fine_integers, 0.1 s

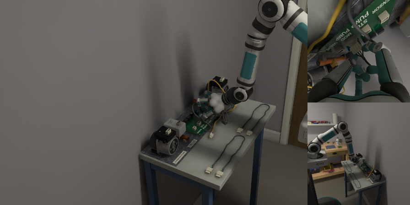R 658 -37 70, 79 -1 -61, 61 -1 79, 39, tips 0 28 100, 27 -10 147, 16 22 108, -16 22 108, -9 -4 148. Base. Camera -17 1241 1010, 52 -68 -52, -82 -56 -9
65812,-3722,7017,16846,16637,8215,3890,0,2792,9979,2709,-1033,14698,1604,2182,10818,-1605,2215,10814,-914,-362,14820,0,0,0

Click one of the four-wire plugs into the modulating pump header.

65658,-3640,6708,16831,16689,8148,3884,0,2785,9986,2253,-1577,14625,1606,2177,10878,-1599,2191,10889,-355,-415,14578,-13,22,1
